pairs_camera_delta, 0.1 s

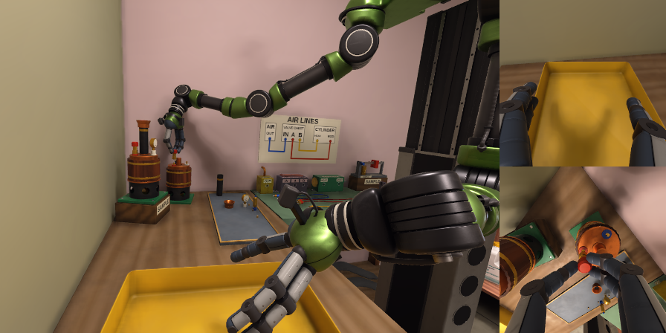R -318 -71 1026, -6 98 18, 36 -15 92, 11, tips 0 -14 145, 12 14 146, -12 15 147. L -11 156 327, -85 53 1, -9 -15 98, 126, tips 0 75 145, 12 -74 147, -12 -74 147. Base. Camera 361, 6 -98 -18

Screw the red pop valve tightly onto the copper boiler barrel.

R: position x=-2 y=+10 z=+1 rotation rx=+1.5 ry=+0.4 rz=-1.5 grip=-11 thumb thumb_x=+0 thumb_y=+9 thumb_z=-3 index index_x=+0 index_y=-8 index_z=-3 middle middle_x=+0 middle_y=-10 middle_z=-4 | L: position x=+0 y=+0 z=+0 | base forward=+0 left=+0 turn_left=+0.0
